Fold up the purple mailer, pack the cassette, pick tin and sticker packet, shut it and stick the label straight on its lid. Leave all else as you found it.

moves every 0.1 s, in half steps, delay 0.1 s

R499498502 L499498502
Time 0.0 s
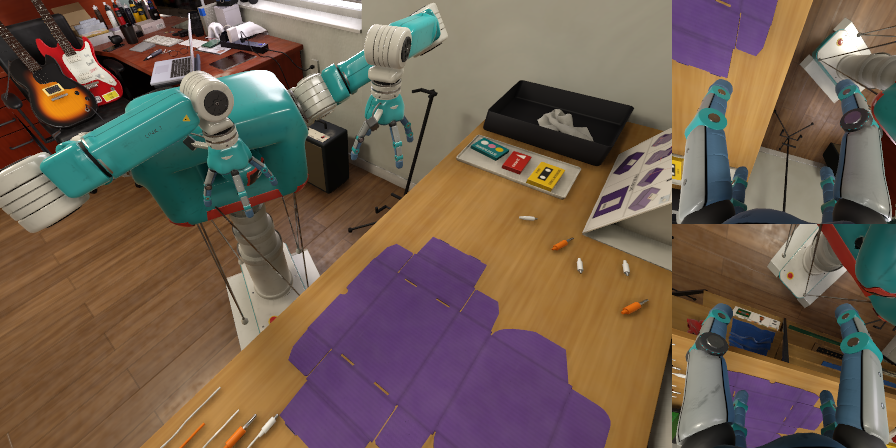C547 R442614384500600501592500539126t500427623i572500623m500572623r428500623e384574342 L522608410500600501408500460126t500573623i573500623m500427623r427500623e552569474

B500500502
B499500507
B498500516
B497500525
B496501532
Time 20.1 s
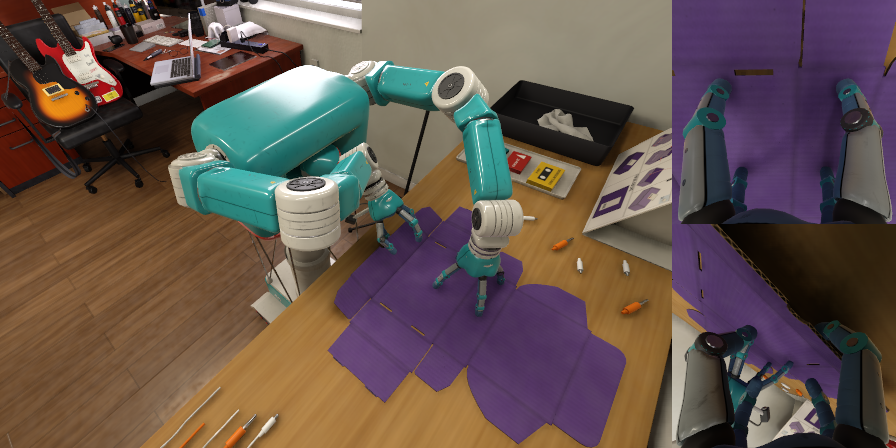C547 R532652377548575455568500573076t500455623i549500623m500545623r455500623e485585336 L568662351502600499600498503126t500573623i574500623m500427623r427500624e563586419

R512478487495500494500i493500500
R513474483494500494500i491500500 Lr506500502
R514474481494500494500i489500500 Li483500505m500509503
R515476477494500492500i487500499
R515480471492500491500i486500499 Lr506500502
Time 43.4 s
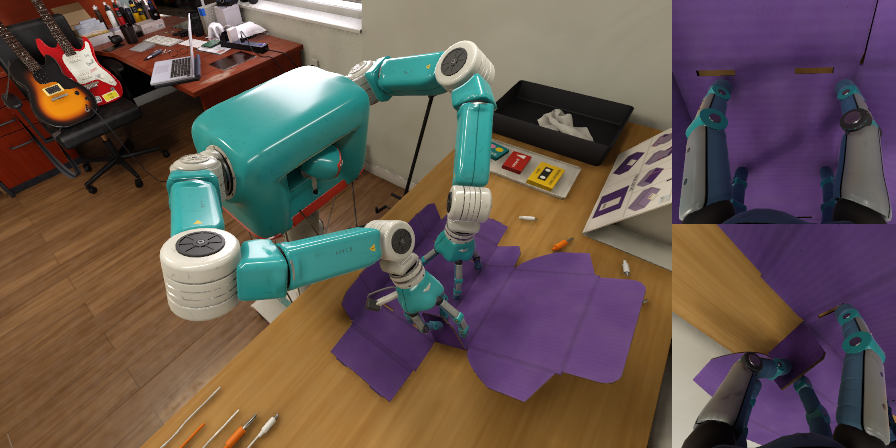C547 R540650321546580462565498576000t500501616i572500623m500512621r453500623e452585310 L559663361502600500600498505126t500573623i573500623m500427623r427500623e565575424

R491506529497544497500
R493508523511540499500
R493508517517536499500
R493508517520534498500 Li484500504
R491510516523528501500
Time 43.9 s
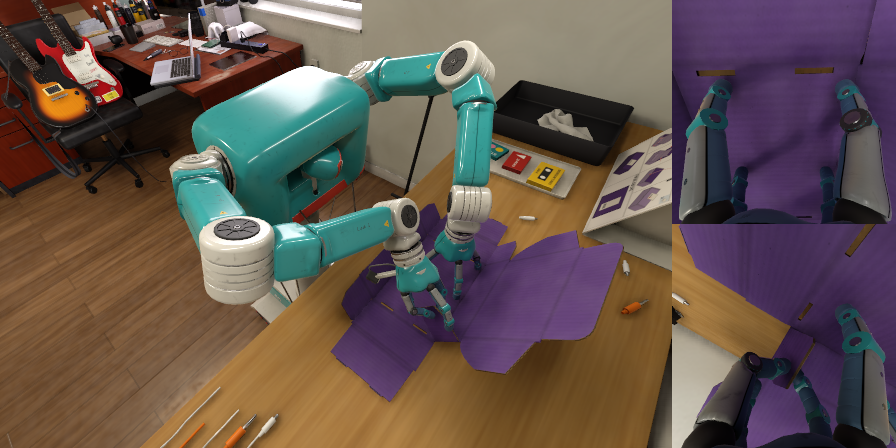C547 R538651326532580450588495548000t500501616i572500623m500512621r453500623e462585316 L559663361502600500600498505126t500573623i573500623m500427623r427500623e565575425

R485512516528520504500 Lr506500501
R483516516529510507500 Lt500488503
R483518514529500513500
R486518510523490515500 Li484500505
R489516507514484510500 Lt500488504m500510503r505500502
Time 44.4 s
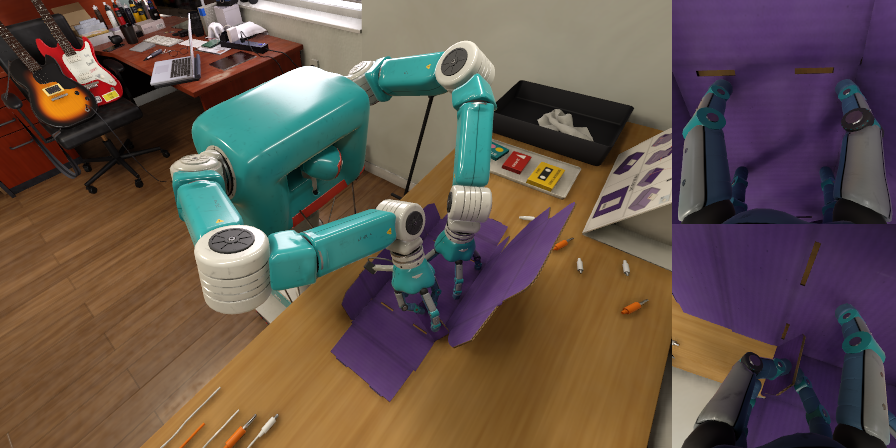C547 R534654330523591466592491537000t500502616i572500623m500512621r453500623e461588314 L559663361502600500600498505126t500573623i573500623m500427623r428500623e565575425

R493518504505484506500
R495524503499490502500
R499528502496496499500 Lr505500503
R500532500496498499500
R501532496
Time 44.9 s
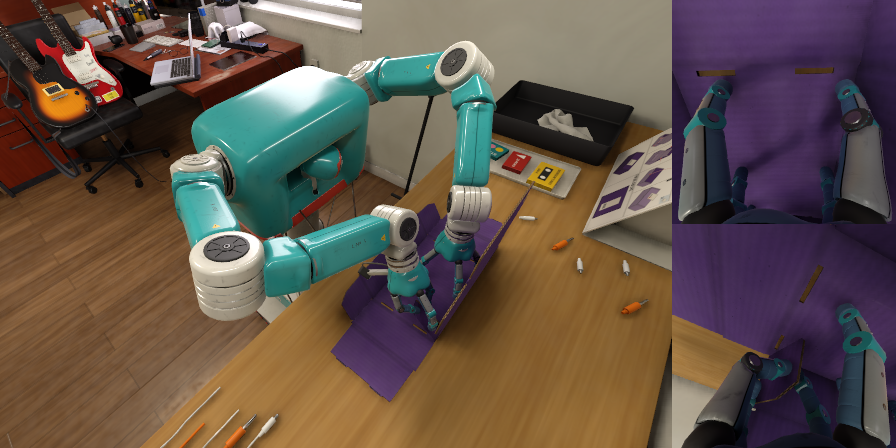C547 R533657332526591469588491546000t500502615i573500623m500512621r453500623e459590312 L559663361502600500600498505126t500573623i572500623m500427623r428500623e565575424

R501534496498500501500i500500502 Lr505500502
Ri497500503
hold
Ri498500501 Lt500489503i485500505
Ri501500499 L508518521498498508500
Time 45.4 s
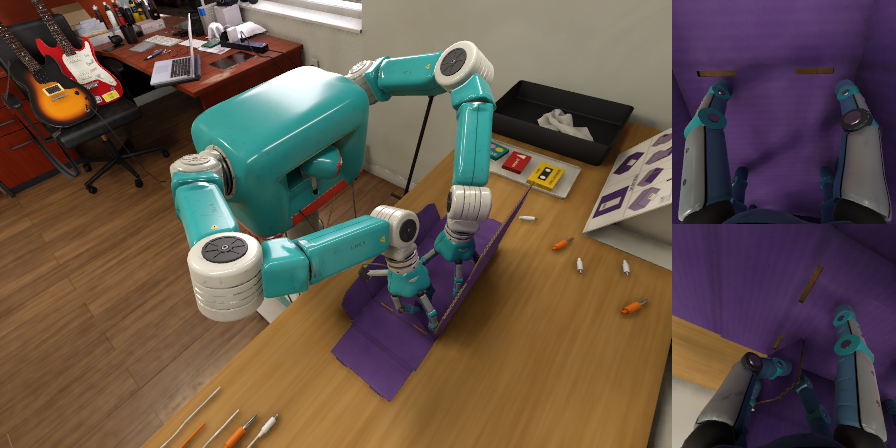C547 R533657332526592471588491547000t500502615i572500625m500512621r453500623e458590312 L559662362502600500600498505126t500572623i572500623m500428623r428500623e565575424

L525484549492498512500
L544456570487498515500t500492503m500504502r503500501
L553432573483498514500t500499501i500500501m500495498r497500499
L558434572489500509500t500508498i511500497m500492497r496500498
L567452577t500509497i513500496
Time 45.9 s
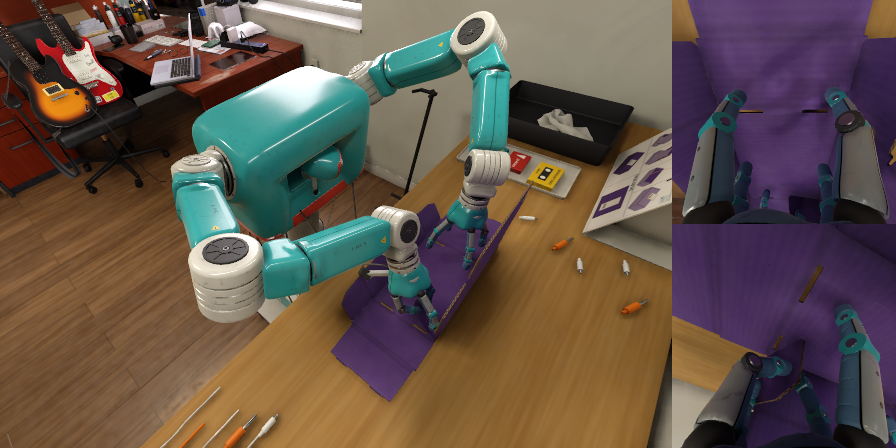C547 R533657332525592471588491547000t500502615i572500624m500512621r453500623e458590312 L567652376493599491600508506116t500563627i560500628m500433625r431500625e575567441

L574470581500500500500t500508497i510500496
L576480580i506500497
L582492575m500498500r499500500
L584508569m500499500
L581528535
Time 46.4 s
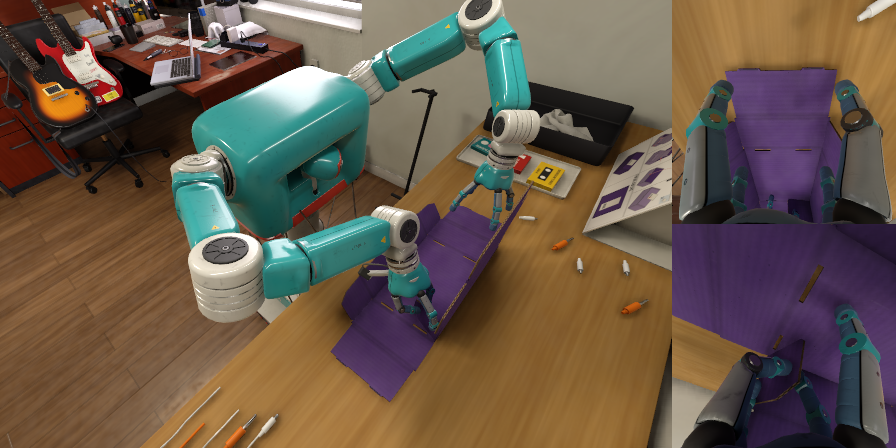C547 R533657332525592471588491547000t500502615i572500624m500512621r453500623e458590312 L587647398492599491599509506126t500572623i572500623m500427623r428500623e584564466

L573548478
L543548446
L497528447
L459504477e489488476
L437494516e488466513
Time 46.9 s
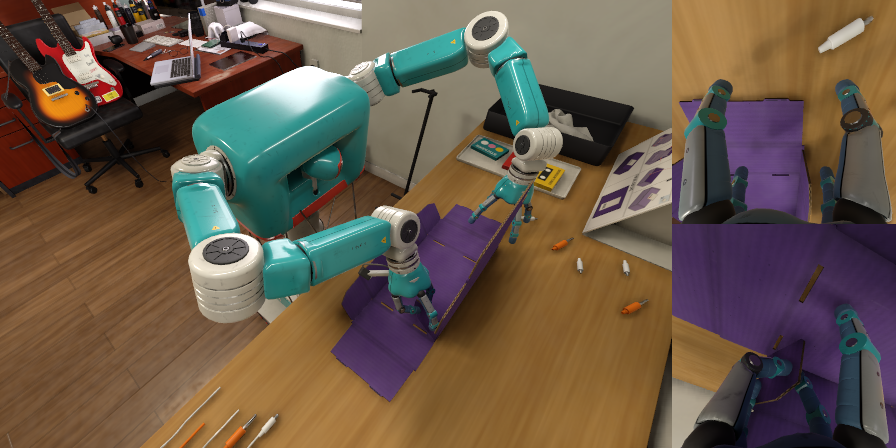C547 R533657332525592471588491547000t500502615i572500624m500512621r453500623e458590312 L597655392492599491599509506126t500573623i573500623m500428623r427500623e587573462

L428494530e489464524
L427496520e486470510
L432496496e483476487
L439498475
L450498464499500502500
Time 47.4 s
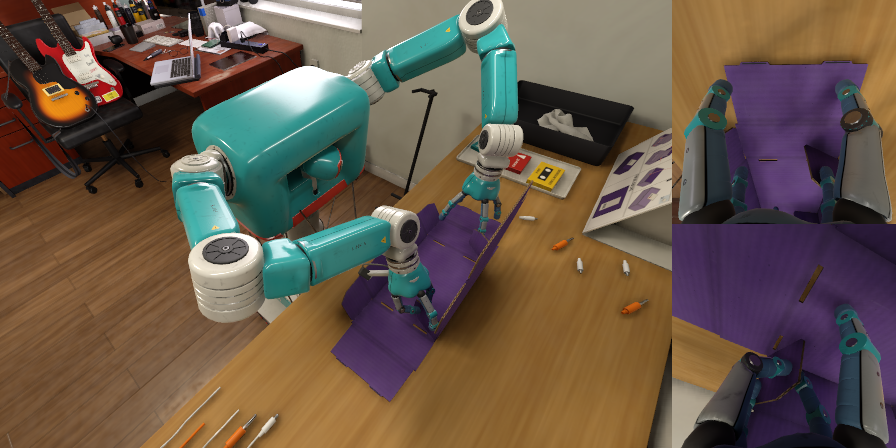C547 R533657332525592471588491547000t500502615i572500624m500512621r453500623e458590312 L578654395493599491599508506126t500573623i573500623m500428623r428500623e584565463

L462500459
L486492490
L517480549
L540476596r498500499
L544484611e524502622
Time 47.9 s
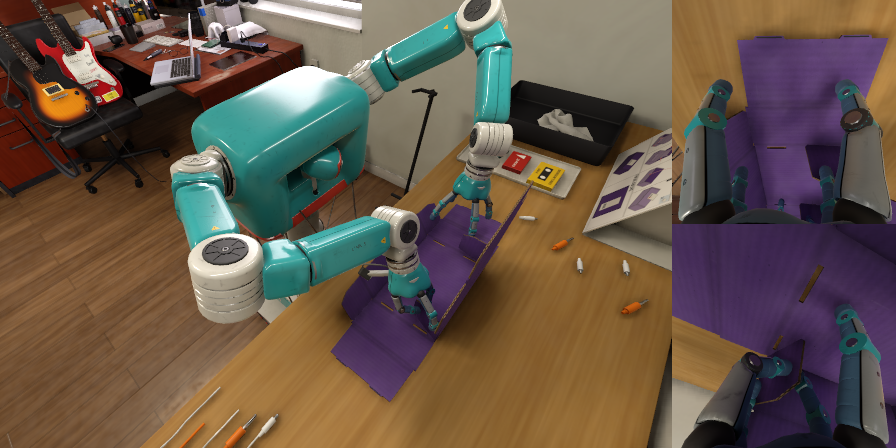C547 R533657332525592471588491547000t500502615i572500624m500512621r453500623e458590312 L575652397492599490599509506126t500573623i573500623m500428623r428500624e582562461

L539490585496500493500r499500500e519514610
L535490538486500479500e508512576
L525488506480500471500e500504548
L515494498478500470500r501500500e502506536
L493510508480500475500e504510528
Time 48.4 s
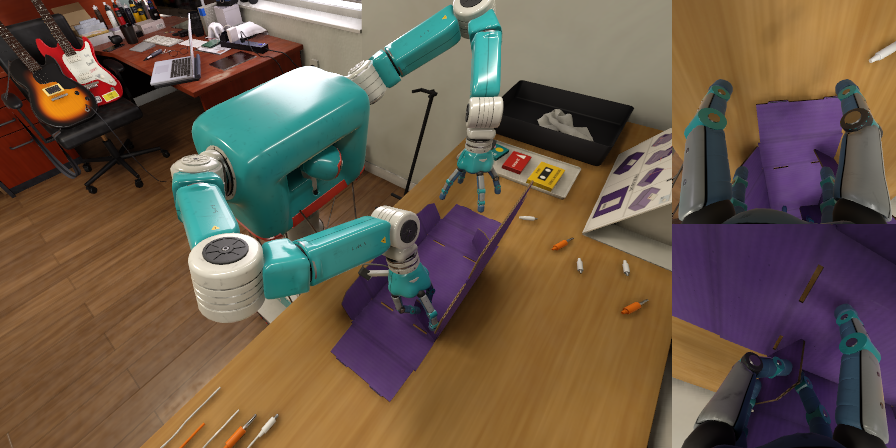C547 R533657332525592471588491547000t500502615i572500624m500512621r453500623e458590312 L583649412508598479600494506126t500573623i573500623m500428623r427500623e585564486

L463532524486500483500
L450534514490500491500
L458518481
L487496452505500504500
L527478439513500512500
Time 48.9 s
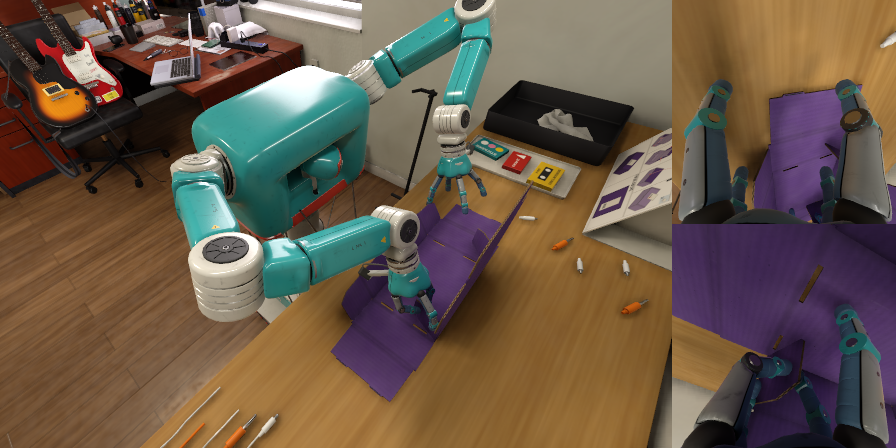C547 R533657332525592471588491547000t500502615i572500624m500512621r453500623e458590312 L575654411519594470598483507126t500573623i573500623m500428623r428500623e586566486

L541472433517500520500
L528476429518500522500
L512490441521500519500
L508506467521500513500
L510516486521498506500
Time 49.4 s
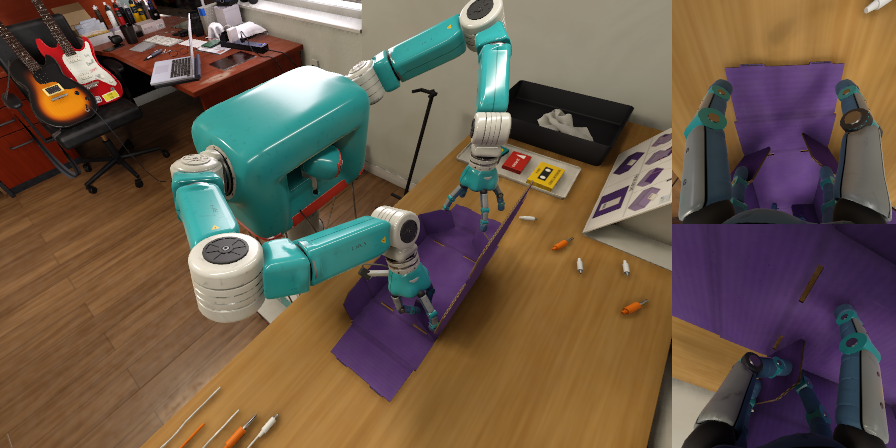C547 R533657332525592471588491547000t500502615i572500624m500512621r453500623e458590312 L581649396502599487600498506126t500573623i573500623m500427623r428500623e586566470

L512526493522498503500
R499532496 L501534475522498503500r499500500
Ri502500499 L482538451
Ri504500498r501500499 L466542433
R506504494500498500500i506500497r502500499 L513504500502500501500m500499499
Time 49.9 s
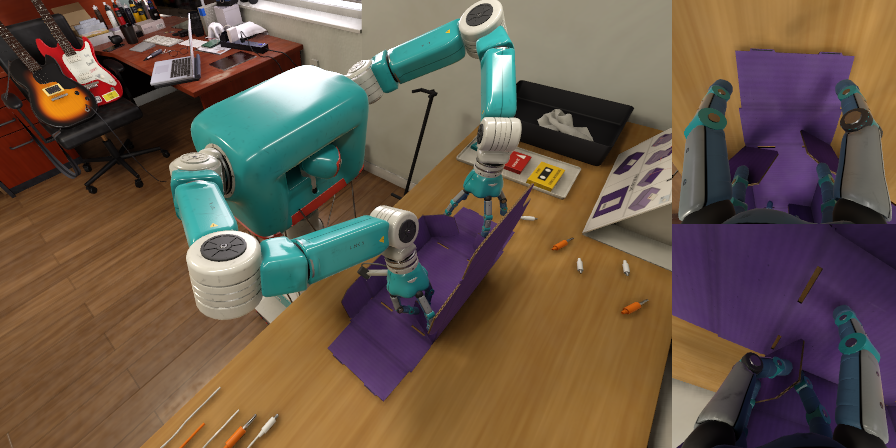C547 R532657332525592470589490544000t500502616i571500624m500513622r453500623e458591312 L578648390501600491600500506126t500573623i573500623m500429624r436500625e585568461

Ri507500496 Lm500498499r490500498
R506500502494496500500i506500497r503500500 L520500523
Ri500500501 Lr499500500
Lr502500500
Ri495500503r498500501
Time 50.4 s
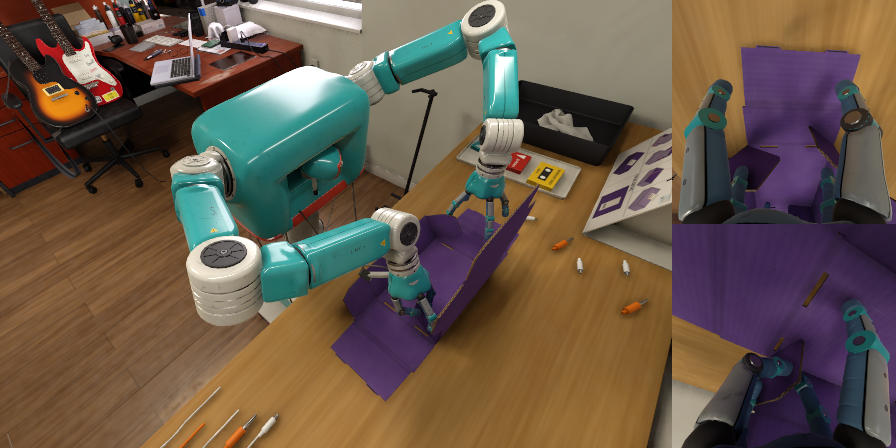C547 R533657331525592471589489545000t500503615i577500621m500513621r456500623e458591312 L581648391501600491600500506126t500573623i573500623m500428623r426500623e585568463

Ri495500502
R498504499i493500502r497500501
Ri496500501
Ri499500500
Ri503500499r501500499
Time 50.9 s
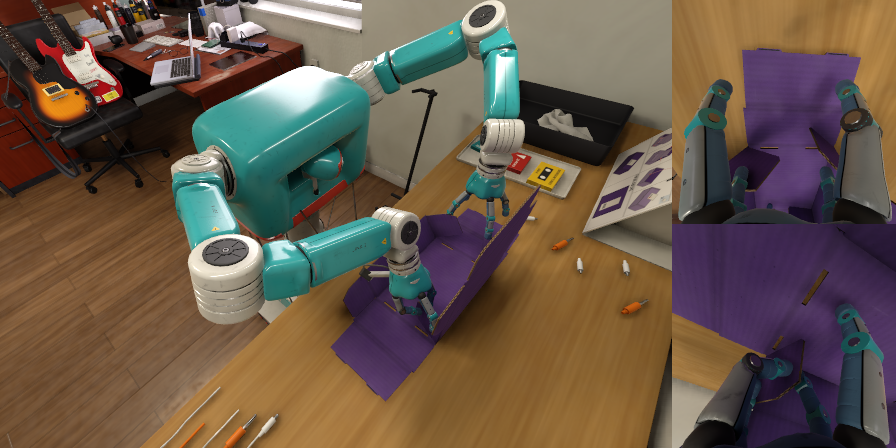C547 R533657331526592471589490545000t500503615i572500623m500513622r453500624e458590312 L581649391500600492600500506126t500573623i573500623m500428623r428500623e585568462

R498508499 L503496505499494498500
R498516499 L509492519492480491500
R498524501 L512494531488466490500
R498532501r499500500 L507502533492458493500
R498538501r499500501 L508514523502460501500
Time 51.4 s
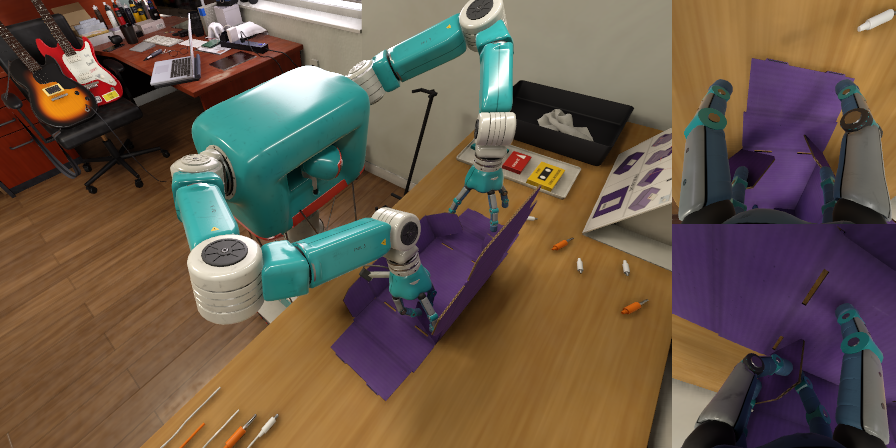C547 R534657331526592472589489545000t500503615i572500623m500513621r454500623e458591312 L583648396508599487597496524126t500573623i573500623m500428623r428500623e585565467

L511528503514478515500
L513532483521502521500
R498536499r501500501 L508520459515528511500
L499506448508542500500
L493502454504538499500
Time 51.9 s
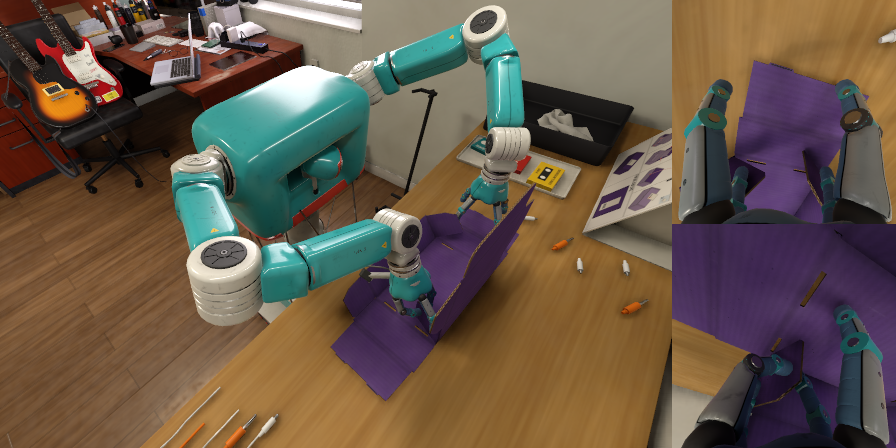C547 R533658331525593474588489545000t500503615i571500624m500513621r453500624e458591311 L585653393500600499597501524126t500573623i573500623m500428623r428500623e586570461

L493502462500530500500
L493502467498526499500
L487500460498522499500
L473502450
L459500442
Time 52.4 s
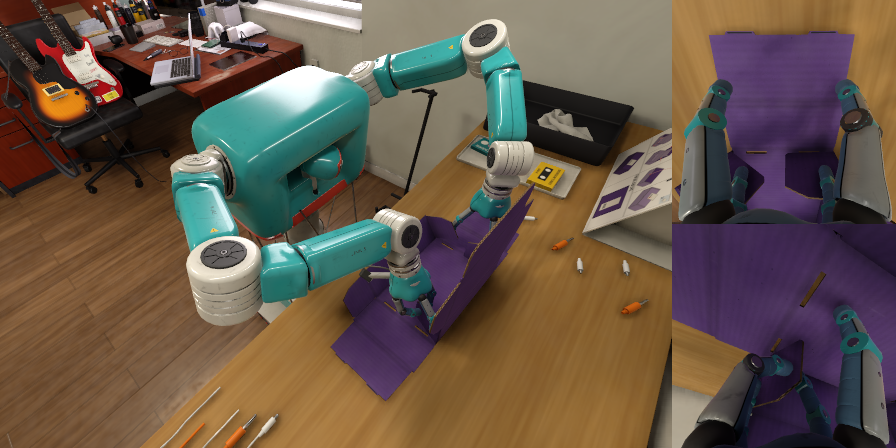C547 R533658331525593474588489545000t500503615i571500624m500513621r453500624e457592311 L582654382500600500600500499126t500573623i573500623m500428623r430500624e584574450

L450500437r497500499
L460492452500500500500r495500499e472500454
L490472493e490482497
L518450529r496500499e508468536
L533434543e513462554
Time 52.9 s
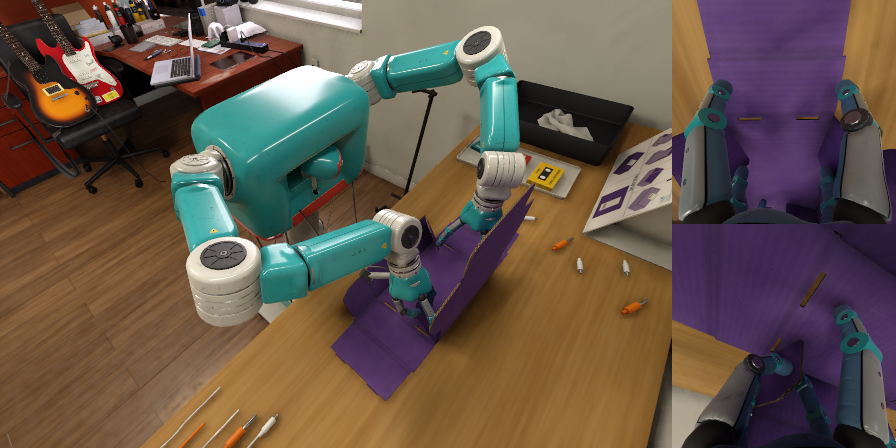C547 R533658331525593474588489545000t500503615i571500624m500513621r453500624e458591312 L574650373500600500600500499126t500573623i573500623m500428623r427500623e578574440

L531438536
L517464520r500500499
Lr501500500
L502500499r502500500
hold
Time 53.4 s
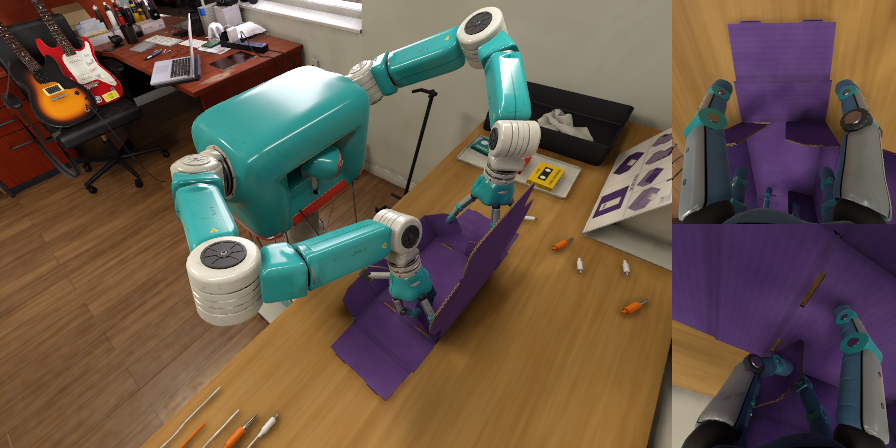C547 R533658331525593474588489545000t500503615i571500624m500513621r453500624e458592311 L578640380500600500600500499126t500573623i573500623m500428623r427500623e580568450

hold
hold
hold
L519498514492486514500t500496500i496500500m500504500r504500500
L537496530483472528500t500488500i488500500m500512500r512500500
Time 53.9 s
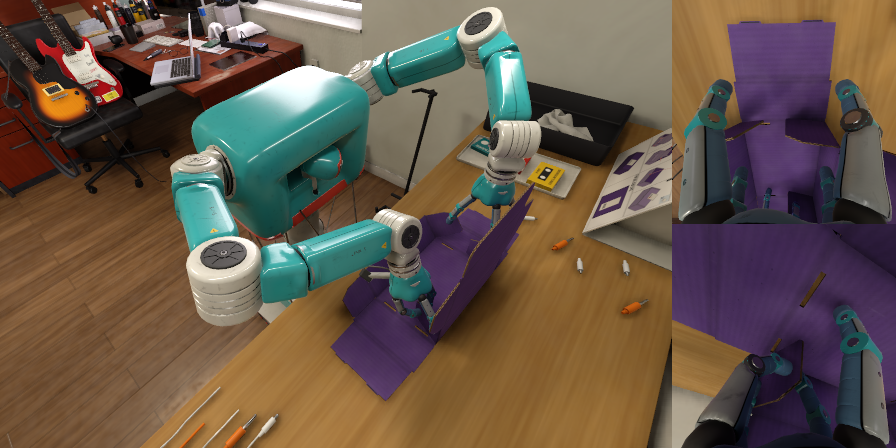C547 R533658331525593475588489545000t500503615i571500624m500513621r453500624e458592311 L578640380499600499600501500126t500573623i573500623m500428623r428500623e580568449

L547496539479466533500t500488500i488500500m500512500r512500500
L545496539479466533500t500490500i489500500m500511500r511500500
L543496536477466533500t500493500i496500500m500504500r504500500
L543500536479466533500t500495500i496500500m500504500r505500500
L534512531485468537500t500499500i495500500m500505500r505500500
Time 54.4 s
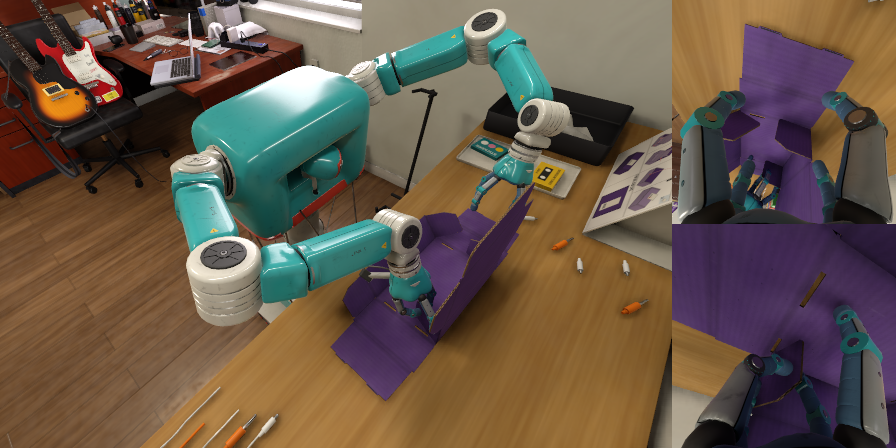C547 R533658331525593474589489545000t500503615i571500624m500513621r453500624e458592311 L589640390473593474590534527102t500557624i559500623m500442623r442500623e590574471

L526524525488470540500t500490501i474500499m500526499r526500499
L520530523489472543500t500499500i498500500m500502500r501500500
L520530523491472543500t500491499i487500499m500513499r512500499
L518530522491472543500t500504499i511500500m500489500r489500500
L517532520490472539500
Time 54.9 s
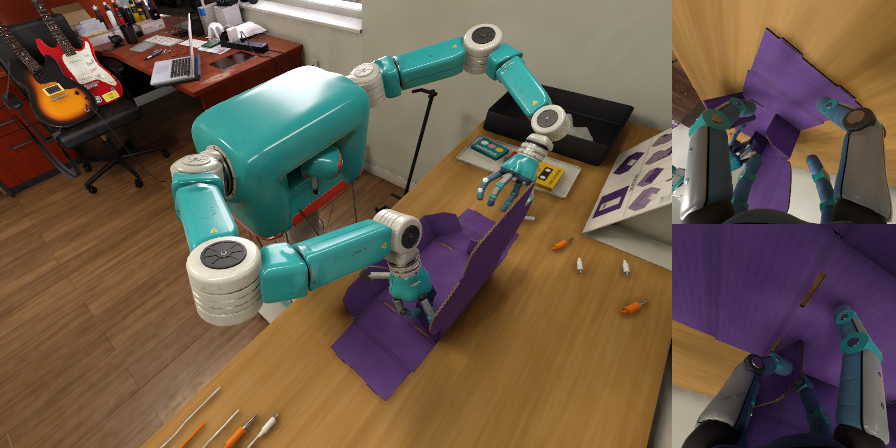C547 R533658331525593475588489545000t500503615i571500624m500513621r453500624e457592311 L595646396450574454561567542081t500550624i545500623m500455623r455500623e594586484

L511538512495484524500m500490500r490500500
L503540503i504500499
L499526498499500502500
L501510498
hold
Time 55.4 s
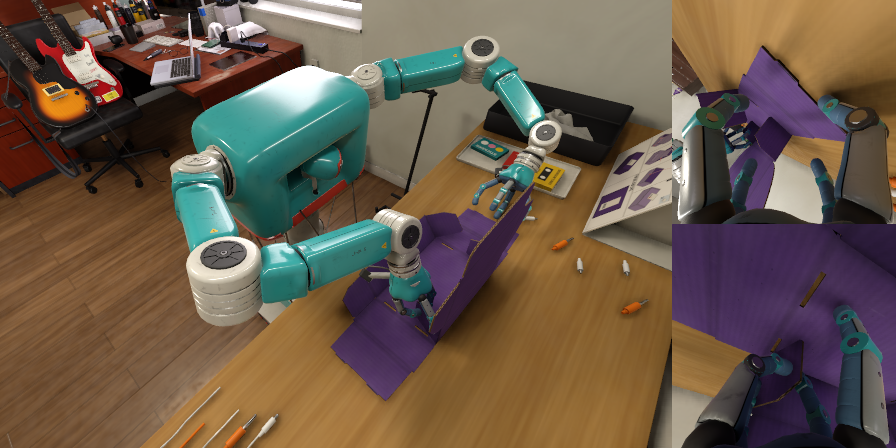C547 R533658331525593474589489545000t500503615i571500624m500513621r453500624e458592311 L596654398445564446546577545094t500553623i554500623m500446624r446500623e596595488

hold
L491500495t500503500
L484498491
L483498487t500503500
L484498485
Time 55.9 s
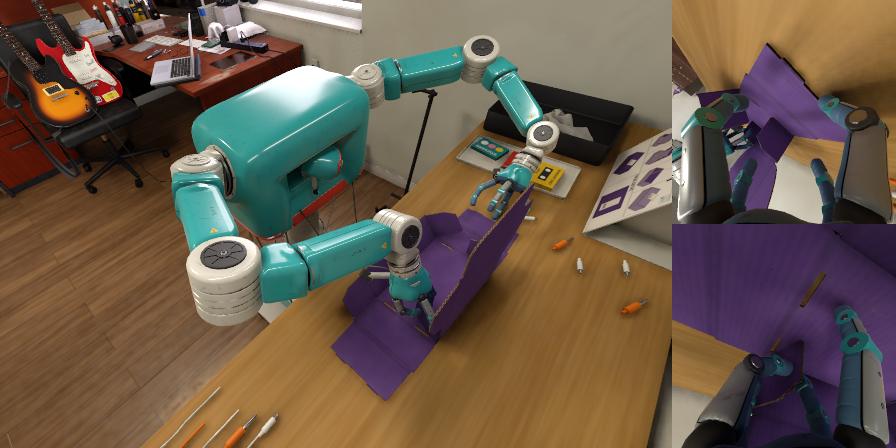C547 R533658331525593475588489545000t500503615i571500624m500513621r453500624e458592311 L594653397445564446546577545095t500554623i554500623m500445624r446500623e596595488

L484500485t500502499
L484500485
L488496486t500499500
L491492489t500497501
L492490491t500494502
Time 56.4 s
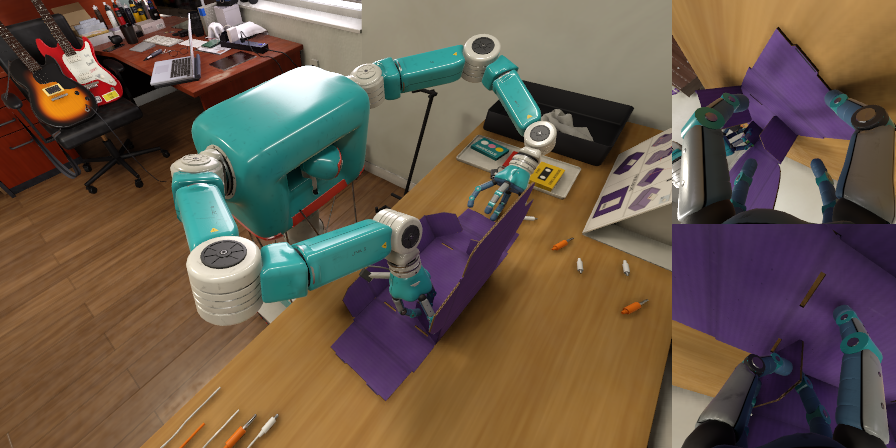C547 R533658331525593474589489545000t500503615i571500624m500513621r453500624e458592311 L592652395446565447547576546102t500561622i554500623m500445624r446500623e596593487

L494486494t500491502
L495482494t500488502
L495480494t500487502
L495480494t500485502
L494480492t500484501e498490499
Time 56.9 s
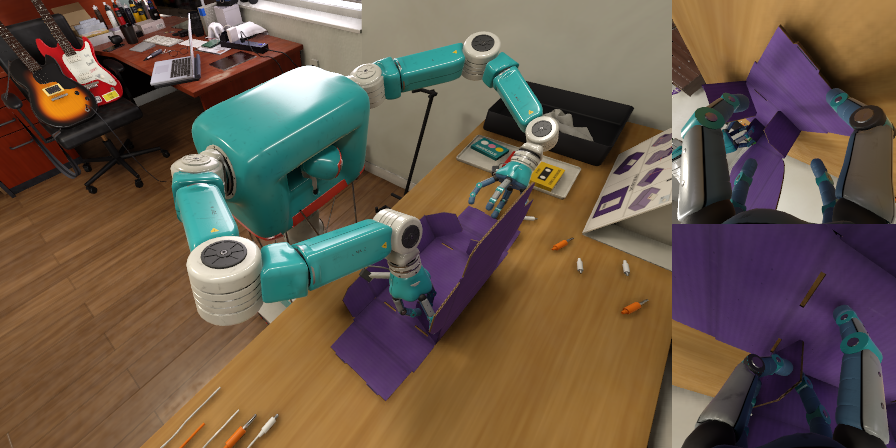C547 R533658331525593474589489545000t500503615i571500624m500513621r453500624e458592311 L592649395446565447547576546103t500562622i554500623m500445624r446500623e595592487

L492478491t500484501e497484495
L491476489t500484501e497486497
L489476488t500485501e498492499
L488476486t500486500e499494498
L486476485t500488500e499494496
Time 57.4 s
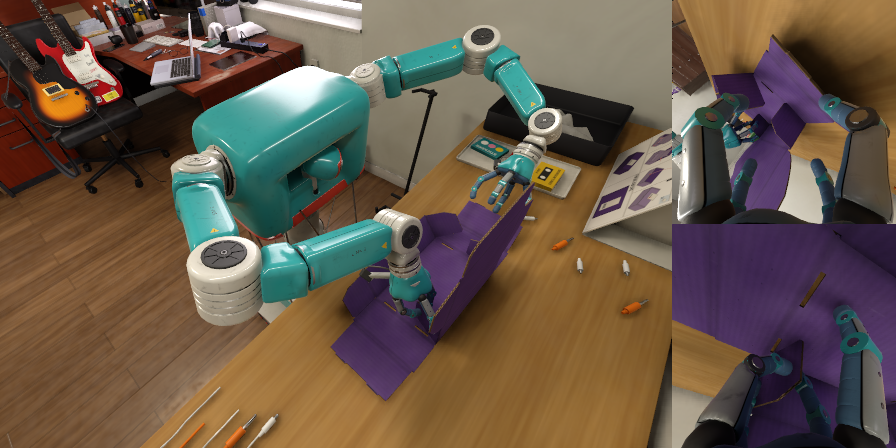C547 R533658331525593474589489545000t500502615i571500624m500513621r453500624e457592311 L591643394446565447547576546094t500553623i554500623m500445624r446500623e594588487

L489482488t500492500e500500500
L512498510t500496500
L538522534t500508500
L540554535t500510500
L523570520500500500500t500509500
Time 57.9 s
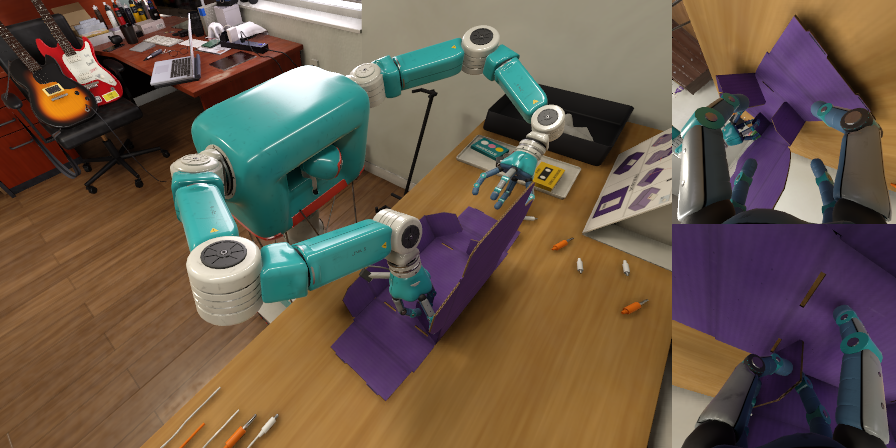C547 R533658331525593474589489545000t500503615i571500624m500513621r453500624e458591311 L594644397445564446546577545089t500548623i554500623m500445624r446500623e594588488

L510550507t500505500
L504518501
hold
hold
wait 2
L502500499
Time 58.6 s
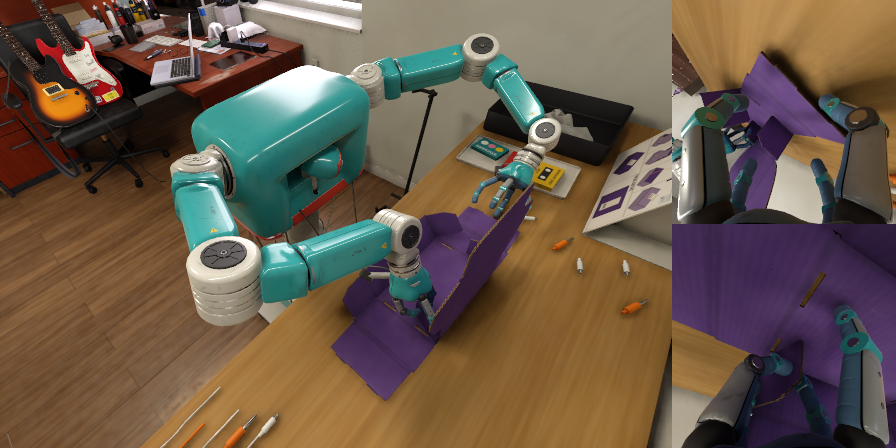C547 R533658331525593475589489545000t500502615i571500624m500513621r453500624e458591311 L596652399445564446546577545096t500555623i554500623m500445624r446500623e595594489

L503502497
hold
hold
hold
L495506494503500497500t500494500i495500500m500507500r508500500
L488510486506500495500m500510500r510500500
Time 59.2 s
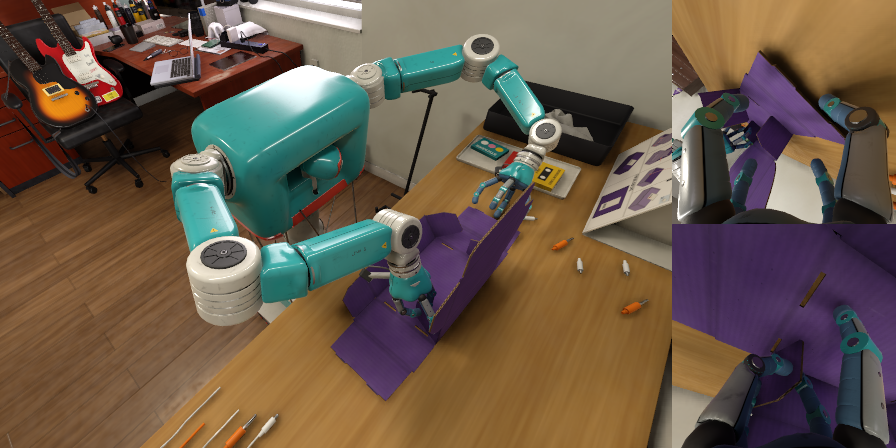C547 R533658331525593474589489545000t500503615i571500624m500513621r453500624e458591311 L596653398446565446546576545096t500554623i554500623m500445624r446500623e595594488

L477510474506500495500i494500501r504500500
L471504470503500497500i494500501m500504500r504500500
L471488470503500497500t500503500i495500500m500502500
L478470477503500497500t500494499i487500498m500513498r514500498
L478448477506500495500t500478497i468500492m500533491r533500491
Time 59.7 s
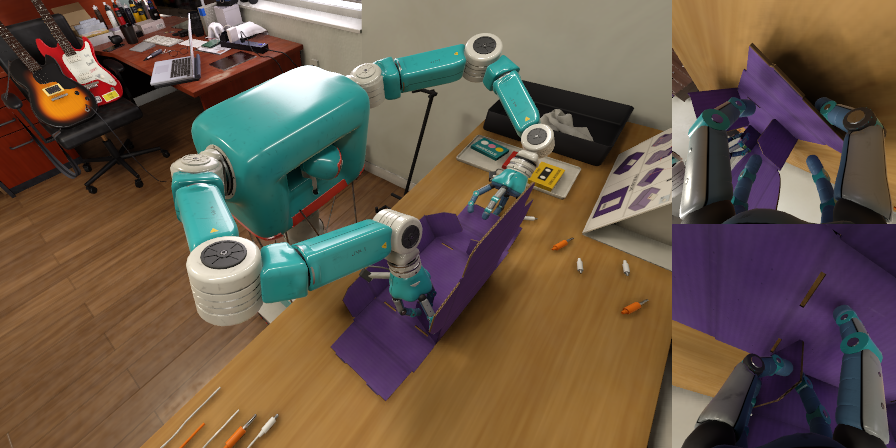C547 R533658331525593475588489545000t500503615i571500624m500513621r453500624e458591311 L590653392448569449549572548083t500551623i546500623m500455623r454500623e595592484

L473434473506500494500t500464490i454500480m500547478r547500478
L467428465506500494500t500501500i509500501m500489501r490500501
L460430459506502494500t500513502r474500507
L454436453509500492500t500523504e481446452
L446448444509500492500t500513501
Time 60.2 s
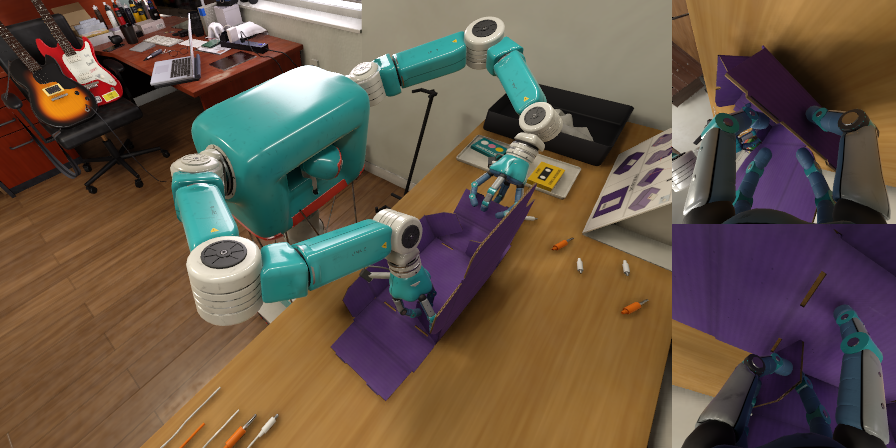C547 R533658331525593474588489545000t500503615i571500624m500513621r453500624e458591311 L581636384453575454554566552064t500543623i535500622m500465622r465500622e593581479

L441466440511500491500t500507500
L439484440514500488500t500502500
L439504438515500484500t500498500
L439522440518500482500t500496501
L447542446521500479500t500495501
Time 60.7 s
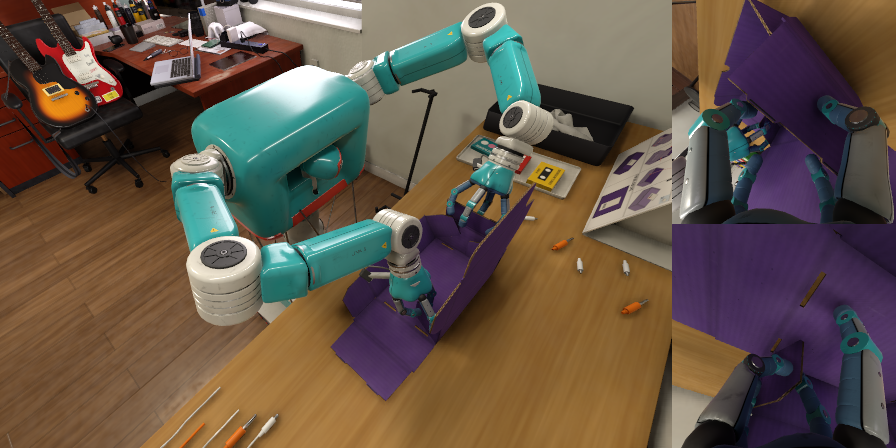C547 R533658331525593474588489545000t500503615i571500624m500513621r453500624e458591311 L565631368463586464561552560083t500552623i544500623m500455623r456500623e585569460

L460548461522502477500t500494501
L499514498513504485500t500489500i489500499m500511499r511500498
L540474535504506495500t500486500i488500499m500512499r512500498
L569452561493512502500t500487499i488500499m500512499r512500498
Rr500500498 L575450569484520504500t500489499i488500499m500511499r511500499
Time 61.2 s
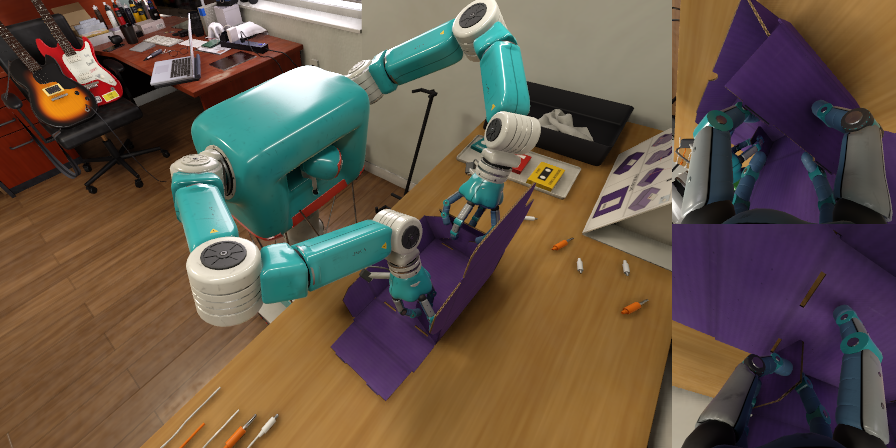C547 R533658331525594475589489545000t500503615i571500624m500513621r453500624e458591311 L564631368476594476569534564067t500544623i536500622m500464622r464500622e577563448

Rr501500497 L577470571480528502500t500502500i510500501m500490501r490500501
Rr499500497 L575488569477534499500
Rr500500497 L549498544485524500500
Rr499500499
Rr499500501 L501500498500502500500
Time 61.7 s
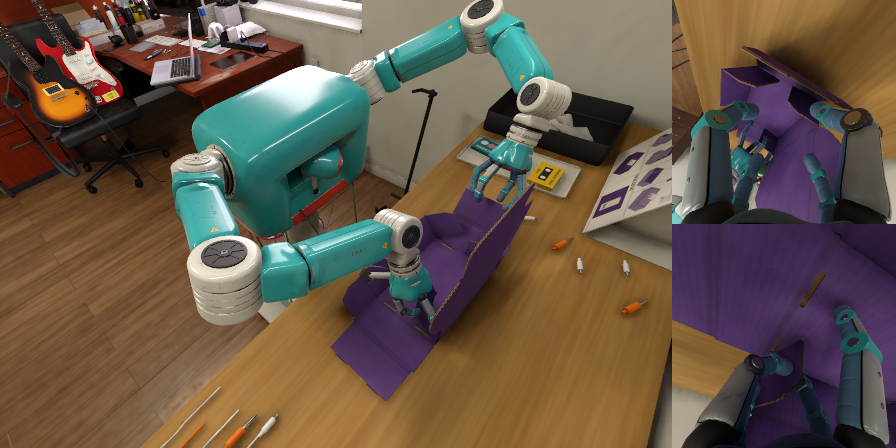C547 R533658331525594475588489545000t500503615i571500624m500513621r454500621e457591311 L580626383468589468580543541074t500544623i543500623m500457623r457500623e587567470

hold
Rr500500503
Rr502500503 L502498499
Rr503500503
R502500499500500500500r503500503
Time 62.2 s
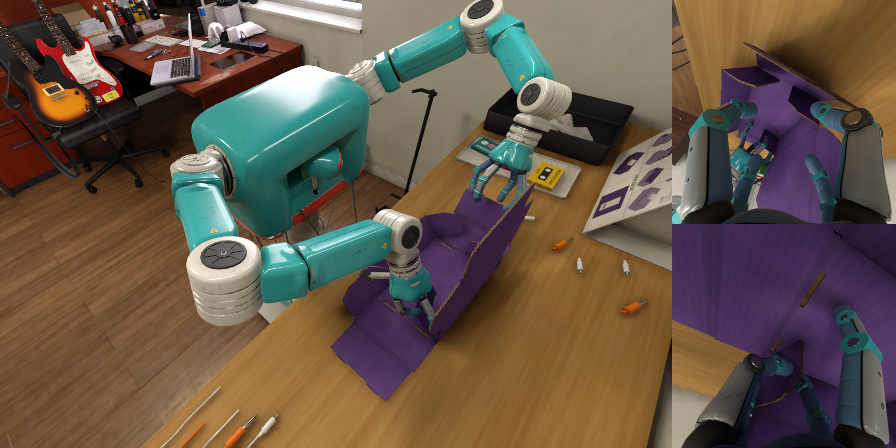C547 R533658331525593475588489545000t500503615i571500624m500513621r454500624e458591311 L580626383468589468581543541075t500545623i544500623m500456623r456500623e587568470

Rr502500501
Rr501500499 L500498500
R498502501
hold
Rr497500498 L499500502
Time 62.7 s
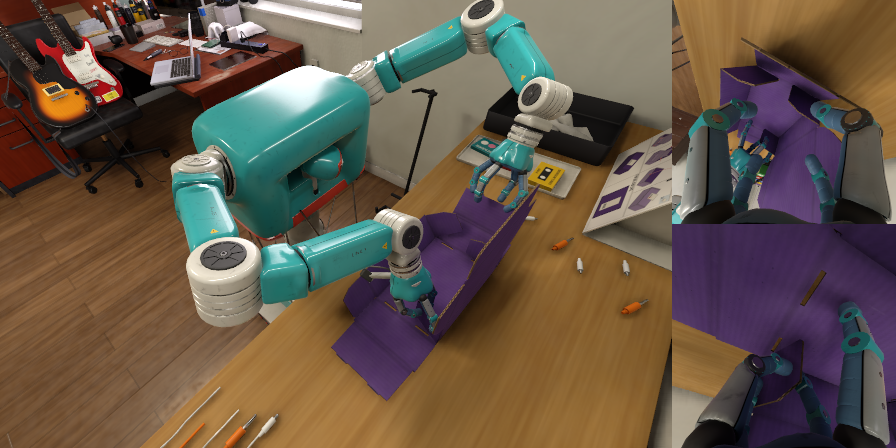C547 R534658331525594475588488545000t500503615i575500622m500513621r456500624e457591311 L580626383468589469580543541075t500545623i544500623m500456623r456500623e587568470

R498514501496500501500r495500497 L520502523492512498500
R496530501494502500500r494500497 L552506549480530496500
R496534499493502502500r494500497 L568528565474538496500
R496536499r498500500 L565554561472538496500
R496536499r502500501 L560570556470538495500
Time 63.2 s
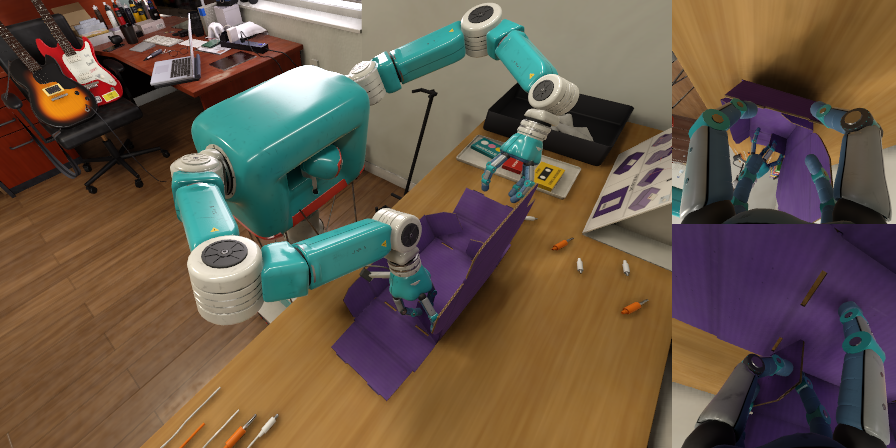C547 R534658331525593473588489545000t500503615i575500622m500513621r450500621e458591312 L590630393463585463588545516075t500545623i544500623m500456623r456500623e590573480

L559574553468536496500
L541554537478526497500
L518524516
L502502501498502499500
hold
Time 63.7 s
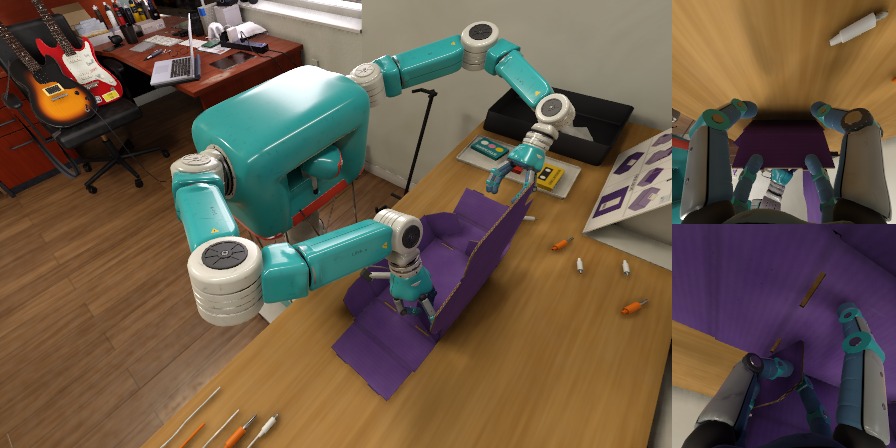C547 R534658331525593475588489545000t500504614i574500622m500513621r452500622e458592311 L600643403456579457589544488075t500545623i544500623m500456623r456500623e594586490

L501500498500500500500
L485508502496500501500
L460520509487500500500
L445528517483500501500
L441528516482500503500
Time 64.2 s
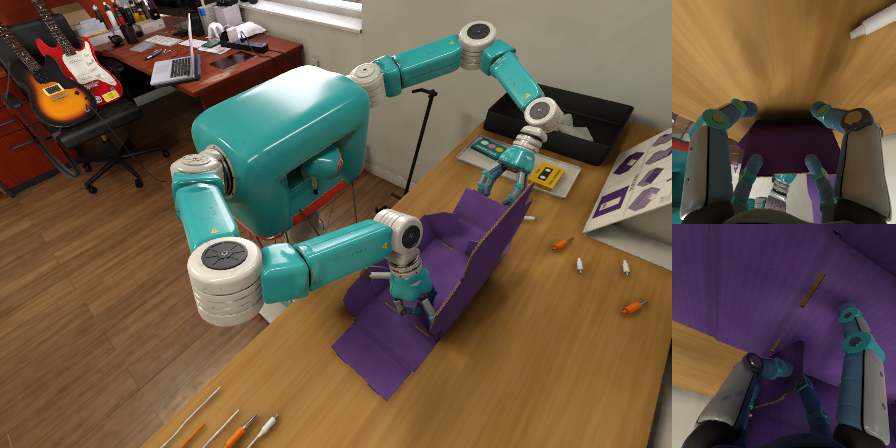C547 R534658331525593475588489545000t500504614i574500622m500513621r452500622e458592311 L595646404456576452589543486075t500545623i544500623m500456623r456500623e593587493

L426522515480500502500
L406516515477502499500e487504548
L403512502476502497500e491500531
L415510483478502496500
L433510467485500489500
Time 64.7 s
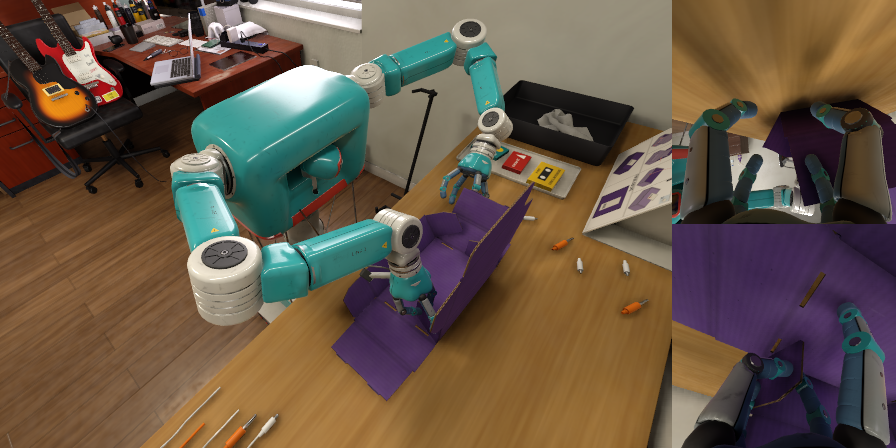C547 R534658331525593475588489545000t500504614i574500622m500513621r452500622e458592311 L572652406456565439589538477075t500545623i544500623m500456623r456500623e591589505

L445510460487498479500
L460506465490498476500r499500501
L472504475493498481500
L481504482496496484500r500500501
L476504484500498487500
